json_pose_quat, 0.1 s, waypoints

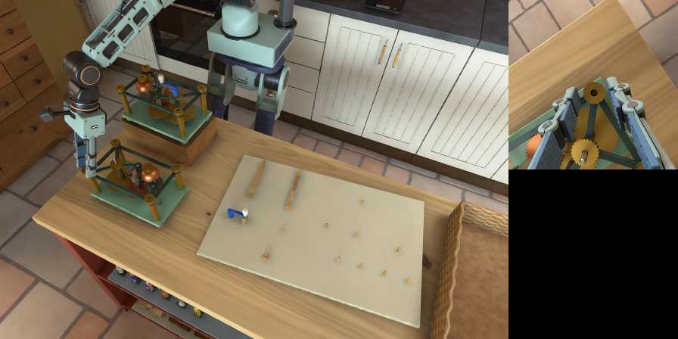R 754 -115 961, 32 -11 -94, -33 -94 0, 38. Base. Camera 1120 558 1703, -58 -26 -77, -42 91 1
{"arm": {"position": [0.754, -0.115, 0.961], "rotation": [0.029, 0.971, -0.167, 0.170], "gripper": 0.038}, "base": [0.000, 0.000, 0.000]}

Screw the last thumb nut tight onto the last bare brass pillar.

{"arm": {"position": [0.754, -0.117, 0.962], "rotation": [-0.046, 0.952, 0.253, 0.165]}}
